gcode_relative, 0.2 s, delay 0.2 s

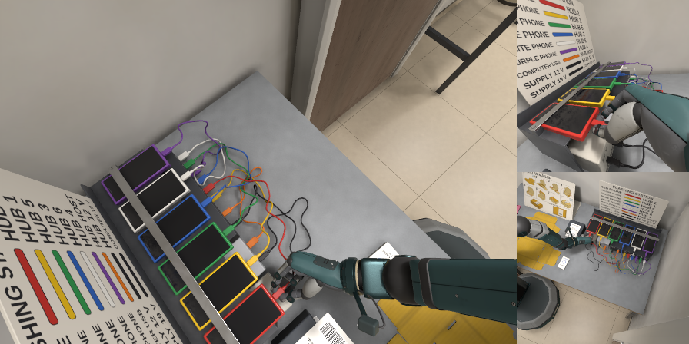R 485 528 124, -2 79 -61, 100 3 0, 0, tips 15 37 124, 16 58 126, 7 45 62. Base. Camera 541 499 719, 27 -16 -95, -64 -76 -5

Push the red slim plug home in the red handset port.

G91 G1 X0.7 Y-3.4 Z-0.8 A0.0 B0.0 C0.0 S0.2
M100 (base) 0.0 0.0 0.1
